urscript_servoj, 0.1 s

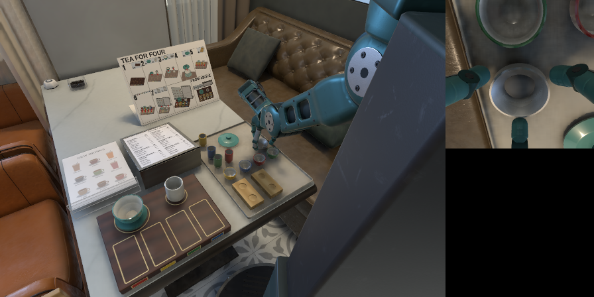R joints -23 37 47 -38 -97 -72, 532 125 31, -1 0 -100, -9 100 0, 67, tips 0 -42 153, 36 21 153, -36 21 152. Torso joints 694. Base. Camera -259 191 726, 72 8 -69, 13 -99 2
servoj([-0.4100, 0.6406, 0.8175, -0.6572, -1.6910, -1.2553])
rq_move(140)
set_thumb([0.000, -0.042, 0.153])
set_index([0.036, 0.021, 0.153])
set_middle([-0.036, 0.021, 0.152])
set_torso([0.694])
set_base([0.000, 0.000, 0.0000])

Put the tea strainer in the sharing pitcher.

servoj([-0.4099, 0.6459, 0.7871, -0.6553, -1.6690, -1.2383])
rq_move(139)
set_middle([-0.037, 0.021, 0.152])
set_base([0.000, 0.000, 0.0001])
